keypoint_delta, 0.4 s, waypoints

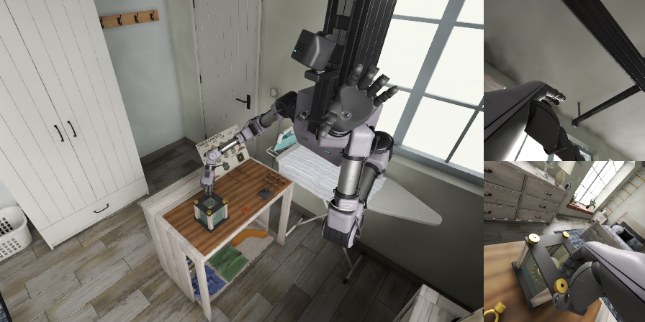R -187 1144 1192, 0 100 0, -23 0 -97, 38, tips 15 20 124, 23 73 126, 5 73 125, -11 40 66, -27 38 59. L 171 195 415, -43 -25 -87, -40 92 -7, 96, tips 15 12 123, 26 -105 124, 5 -106 125, -16 -106 122, -40 -102 103. Base. Camera 1322, 0 61 79, 100 0 0

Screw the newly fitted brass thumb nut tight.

R498498494t500500500i500500500m500500500r500500500l500500499 L500500500
